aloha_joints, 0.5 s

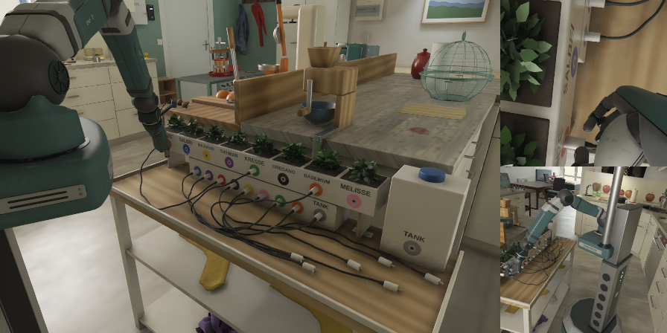R joints -64 59 88 5 165, 361 606 118, 25 87 -43, 1 -45 -89, 12, tips 14 29 106, 17 68 109, 7 44 66. Torso joints 664. Base. Camera 144 -571 504, 40 83 -39, 90 -44 -1
[-1.118, 1.038, 1.532, 0.084, 2.878, 0.13, 0.014, 0.029, 0.106, 0.017, 0.068, 0.109, 0.007, 0.044, 0.066, 0.664, 0.000, 0.000, 0.000]

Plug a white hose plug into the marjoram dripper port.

[-0.991, 0.812, 1.949, -0.149, 2.390, 0.14, 0.016, 0.027, 0.106, 0.017, 0.067, 0.108, 0.007, 0.043, 0.074, 0.664, 0.000, 0.000, 0.001]
